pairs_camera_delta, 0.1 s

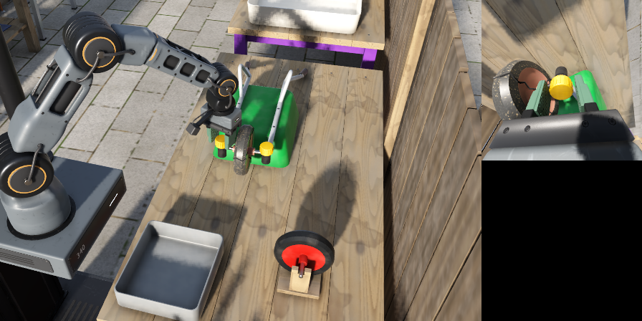R -52 -59 1347, -1 73 68, -85 -37 39, 43. Camera 1026, 1 -74 -68

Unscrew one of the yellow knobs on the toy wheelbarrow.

position x=+0 y=+0 z=+0 rotation rx=-0.2 ry=+20.2 rz=+18.6
